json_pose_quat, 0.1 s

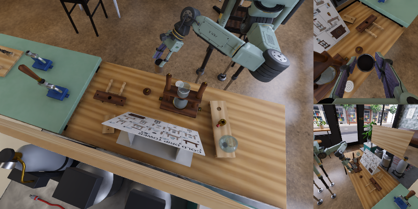R 539 -422 206, 41 -44 -80, -73 -68 0, 50. Base. Camera 1033 -248 843, -36 -15 -92, -32 95 -3
{"arm": {"position": [0.539, -0.422, 0.206], "rotation": [0.129, 0.869, -0.379, 0.291], "gripper": 0.050}, "base": [0.000, 0.000, 0.000]}

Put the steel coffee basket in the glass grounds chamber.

{"arm": {"position": [0.541, -0.379, 0.245], "rotation": [0.108, 0.893, -0.321, 0.297], "gripper": 0.041}}
